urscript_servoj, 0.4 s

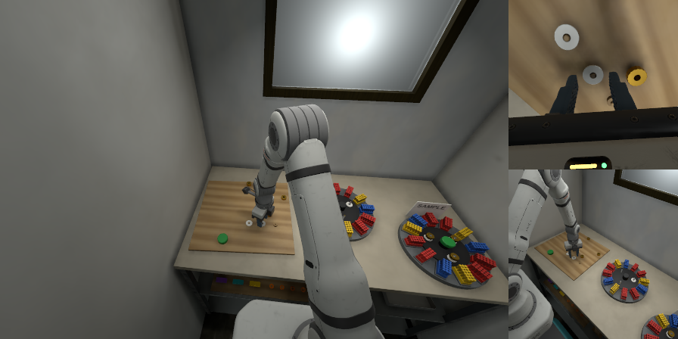R joints -21 44 114 0 22 -45, 506 173 47, 0 0 -100, 91 -41 0, 40. Torso joints 589. Base. Camera 7 159 807, 73 7 -67, 10 -99 0
servoj([-0.3682, 0.7709, 1.9912, 0.0062, 0.3786, -0.7899])
rq_move(161)
set_torso([0.589])
set_base([0.000, 0.000, 0.0000])

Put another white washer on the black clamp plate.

servoj([-0.3681, 0.8088, 1.9833, 0.0063, 0.3481, -0.7899])
